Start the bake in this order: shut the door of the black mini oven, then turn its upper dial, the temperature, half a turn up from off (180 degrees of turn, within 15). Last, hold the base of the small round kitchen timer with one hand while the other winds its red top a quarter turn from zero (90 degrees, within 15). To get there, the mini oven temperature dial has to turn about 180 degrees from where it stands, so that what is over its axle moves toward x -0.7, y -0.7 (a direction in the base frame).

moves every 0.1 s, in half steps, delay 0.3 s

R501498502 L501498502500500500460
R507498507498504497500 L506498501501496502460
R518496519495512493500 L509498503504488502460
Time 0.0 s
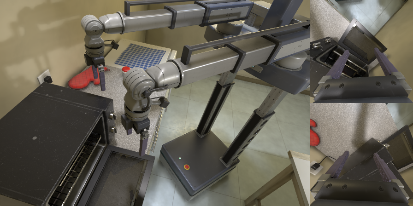C544 R453629408500600500553500415080e475567421 L498629336500600500553500415080e519567349

R532496536489524488500 L517496503508476504500
R545492552486536483500 L524496503512464506460
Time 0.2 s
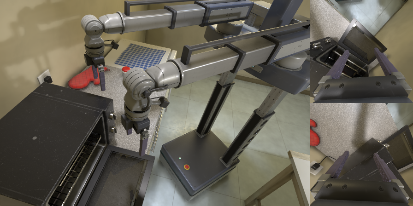C544 R453629408500600500552500415080e475567422 L498629336500600500553500415080e519567349

R556490561481544476500 L529494504516454509460
R562484562481548472500 L532492505517450508460
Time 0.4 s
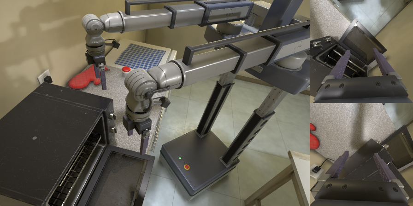C544 R455629410503600498548496412080e475567424 L499630336499600502557502418067e521567349

R565480562481550472500 L532492505519448506460
R565476560481550472500 L531490503520448508465
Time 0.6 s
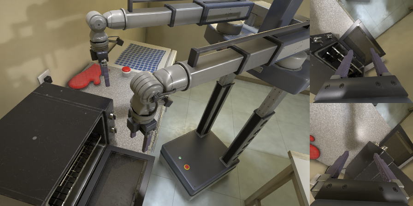C544 R460629416509599491534488407080e476567431 L501629336496600506568507427049e524567347

R566472557481550469500 L528488502520446508500
R563466553480548468500 L528488502522446507500
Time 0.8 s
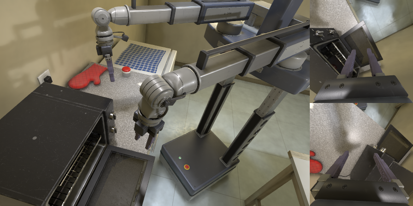C544 R467627422517597482516479404080e478567442 L505629337492599511580514442031e529567345

R563462549480548468500 L528486502523446506500
R563458549479546466500 L527484501523446506500
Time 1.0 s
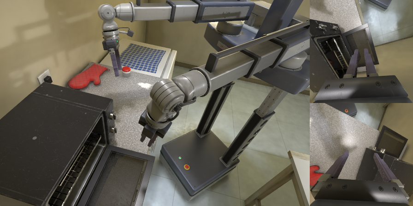C544 R473625428522593471496472404080e482567453 L507628337486598516589520459013e535567342

R562454547481546465500 L526482499525446505500
R558452545481544465500 L527482496525446505500
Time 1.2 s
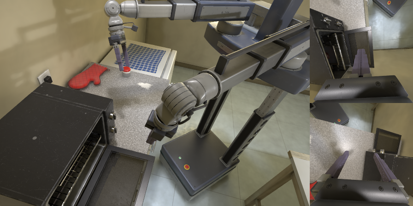C544 R480622434527588461476466409080e486567463 L510627337480596521595524479000e540567340

R557448544481544465500 L527480496527446504500
R557444544480544463500 L527478496528446502500
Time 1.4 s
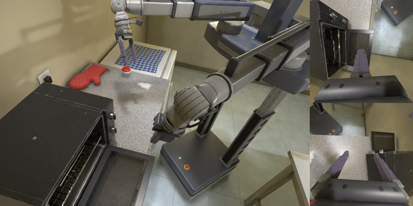C544 R486618439530581450457464417080e491567474 L513625337474593524596527500000e546567339

R556442542480542463500 L525476495528446502500
R553440541478540464500 L524476493529446504500
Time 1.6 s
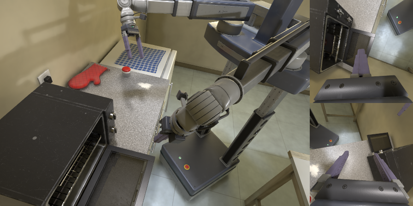C544 R492613443530574439440465428080e496567483 L515624336468591527594527521000e552567337

R550438541477538463500 L525474490529446504500
R550436541477536463500 L525474490531448503500
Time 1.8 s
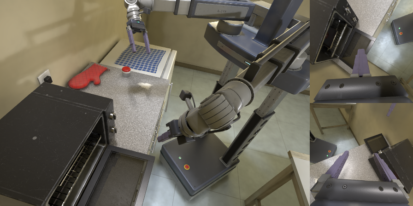C544 R497607448529565429425469441080e503567492 L518622336462587530588525541000e558567336

R548436538478534464500 L524474489531450503500
R545438537477532467500 L523474487531454503500
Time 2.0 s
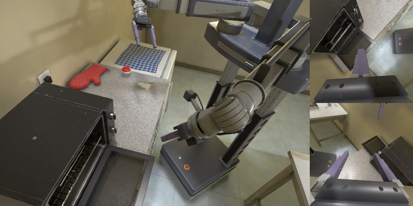C544 R503601452526555421414476455080e510567501 L520619335454584531578520560000e564567335

R535448529481524472500 L519478489526462502500
R525462522485516479500 L515482490518472502500
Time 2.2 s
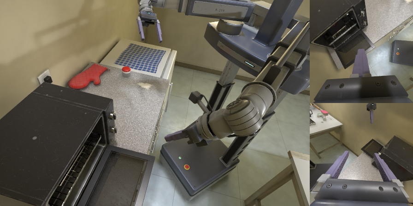C544 R508595456522545413406484468080e517567508 L523617334448580531565514575000e570567334

R513476513491510487500 L508490494511484502500
L503494498
